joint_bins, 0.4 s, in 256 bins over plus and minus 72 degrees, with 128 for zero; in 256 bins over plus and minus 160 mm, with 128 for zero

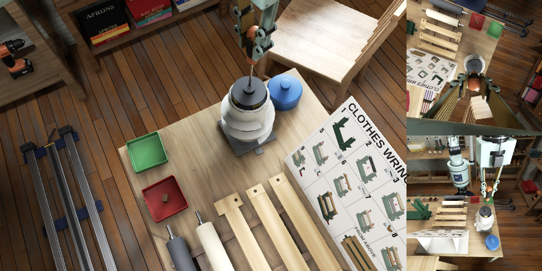R joints -23 38 73 0 68 12, 851 349 433, 0 0 -100, -20 98 0, 31. Torso joints 152. Camera 599 -61 1034, 10 40 -91, 90 -42 -8

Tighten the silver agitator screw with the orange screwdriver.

128 128 128 128 127 191 0 128
